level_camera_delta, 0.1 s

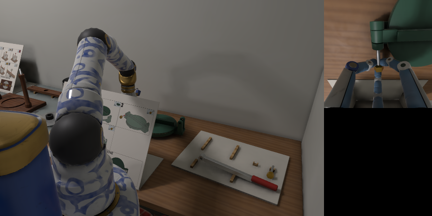R -141 593 1045, 0 100 -9, 60 -7 -79, 12, tips 0 -10 144, 11 7 144, -16 9 146. Base. Camera 640, 1 44 90, 100 -1 0

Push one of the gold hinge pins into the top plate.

R502499505500500500488t498510495i485502494m528484479
